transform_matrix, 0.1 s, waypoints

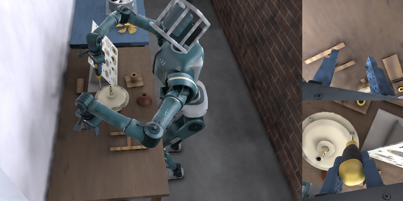R 473 -34 267, 0 1 -100, 59 -80 -1, 29. L 455 391 281, 0 -1 -100, 81 -58 1, 46. Base. Camera 221 1126 1371, -3 -64 -76, -100 1 3
right matrix: 0.805 0.593 0.004 0.473 0.593 -0.805 0.010 -0.034 0.009 -0.006 -1.000 0.267; gripper: 0.029
left matrix: 0.580 0.815 0.002 0.455 0.815 -0.579 -0.008 0.391 -0.005 0.006 -1.000 0.281; gripper: 0.046
base: 0.000 0.000 0.000

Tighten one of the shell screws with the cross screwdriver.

right matrix: 0.806 0.592 0.003 0.472 0.592 -0.806 0.011 -0.034 0.009 -0.007 -1.000 0.262; gripper: 0.000
left matrix: 0.580 0.815 0.002 0.455 0.815 -0.580 -0.008 0.390 -0.005 0.006 -1.000 0.282
